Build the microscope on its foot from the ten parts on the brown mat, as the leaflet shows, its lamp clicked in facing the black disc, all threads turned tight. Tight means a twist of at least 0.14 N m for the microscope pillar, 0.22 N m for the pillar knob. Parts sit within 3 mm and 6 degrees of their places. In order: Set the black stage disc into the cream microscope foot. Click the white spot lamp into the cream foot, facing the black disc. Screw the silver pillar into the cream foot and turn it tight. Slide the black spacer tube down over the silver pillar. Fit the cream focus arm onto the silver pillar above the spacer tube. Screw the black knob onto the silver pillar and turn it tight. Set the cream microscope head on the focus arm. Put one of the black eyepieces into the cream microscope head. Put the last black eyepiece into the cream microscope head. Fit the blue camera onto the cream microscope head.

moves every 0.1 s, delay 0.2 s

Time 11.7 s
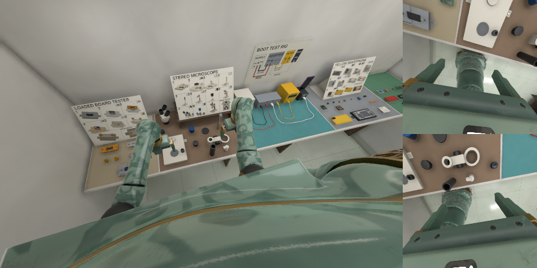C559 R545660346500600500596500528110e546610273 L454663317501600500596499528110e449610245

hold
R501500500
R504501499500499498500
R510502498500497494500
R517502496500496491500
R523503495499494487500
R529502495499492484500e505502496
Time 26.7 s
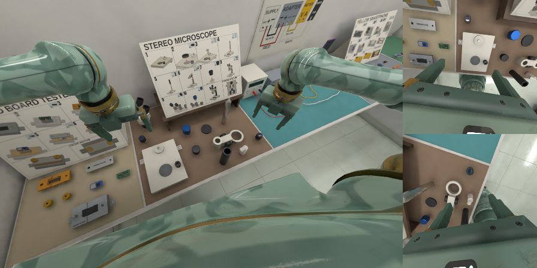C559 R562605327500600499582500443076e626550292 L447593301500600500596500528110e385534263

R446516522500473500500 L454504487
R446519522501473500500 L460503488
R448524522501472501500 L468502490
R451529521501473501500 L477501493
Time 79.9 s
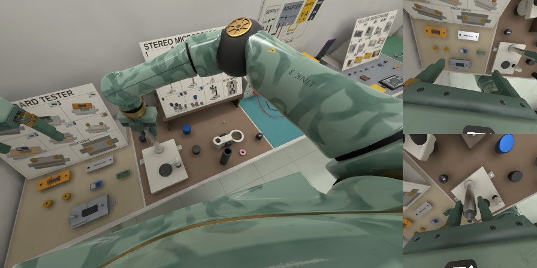C559 R454613317500600500599500512035e523536315 L398580287500600500596500528110e369533221

R501500500500445500500e503510501
R500500500500446500500
R500499499500445500500
R500499499500445500500
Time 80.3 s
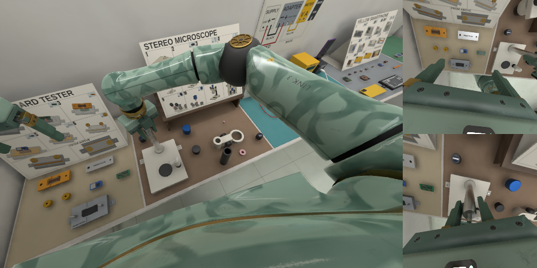C559 R454613317500600500558500581035e524542316 L398580287500600500596500528110e369533221

R500500500500445501500
R500500500500445500500
R501500499500446500500
R500500499500445500500
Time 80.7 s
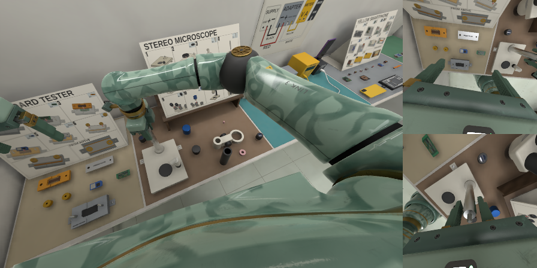C559 R454613317500600500477500597035e525547316 L398580287500600500596500528110e369533221

R500500500500445500500
R500499500500446501500
R500499500500445501500
R501500499500445500500
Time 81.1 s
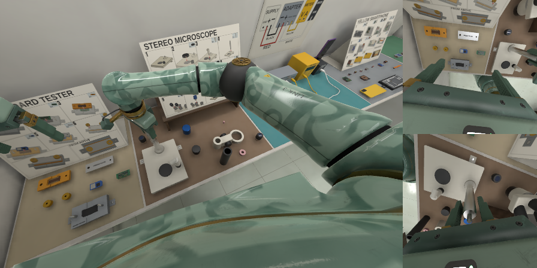C559 R454613317501600500412501548035e526553315 L398580287500600500596500528110e369533221

R501500499500446500500
R500500500500445500500
R500500500500445501500
R500500499500446501500
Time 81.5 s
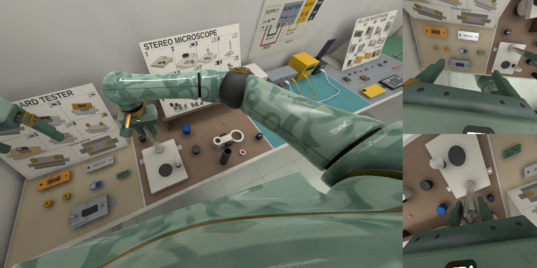C559 R454613317500600500406500467035e526557314 L398580287500600500596500528110e369533221

R501500499500446500500
R500499500500446500500
R500499500500445501500
R500500499500449501500
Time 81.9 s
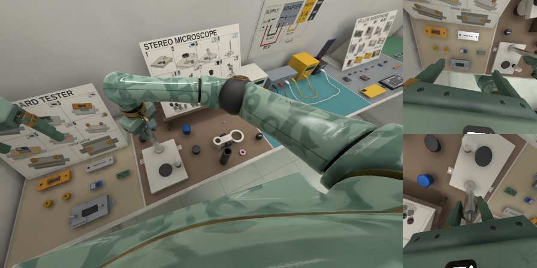C559 R454613317500600500461500408035e526561313 L398580287500600500596500528110e369533221

R501500499500468500500
hold
R500499500
hold
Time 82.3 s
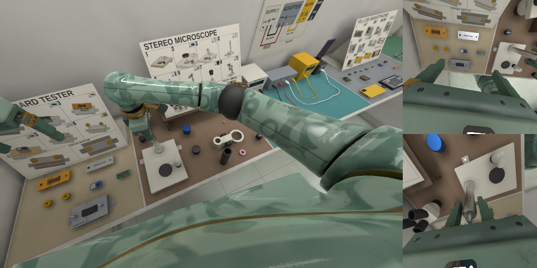C559 R454613317500600500529500404035e526564312 L398580287500600500596500528110e369533221

R500499500500501500465
R500500500500504500500
R500500500501512500500
R500500500500529500500
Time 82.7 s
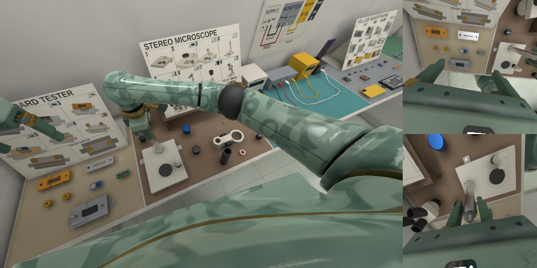C559 R454613317500600500530500405024e526564312 L398580287500600500596500528110e369533221

R500500500500545500500
R500500500500553500500
R500500500500554500500
R500500500500554500500
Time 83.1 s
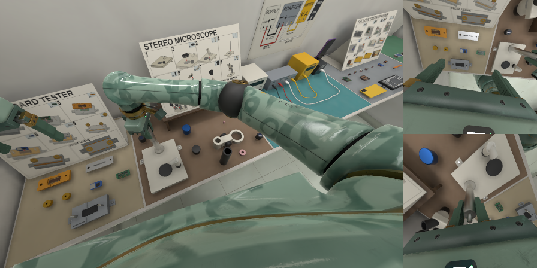C559 R454613317500600500489500401024e526563313 L398580287500600500596500528110e369533221

R500500500500554500500e500488504
R500500500500555500500
R500500500500555500500
R500500501500553499500
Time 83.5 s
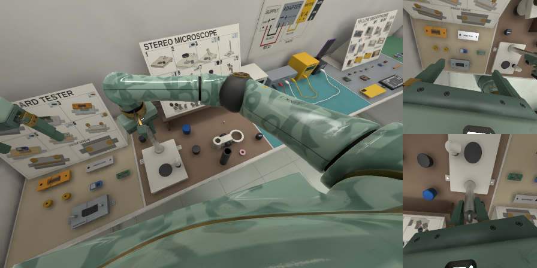C559 R454614317500600500419500441024e526559314 L398580287500600500596500528110e369533221

R500500501500554500500
R501500500500554500500
R500500500500554499500
R501500500500554499500
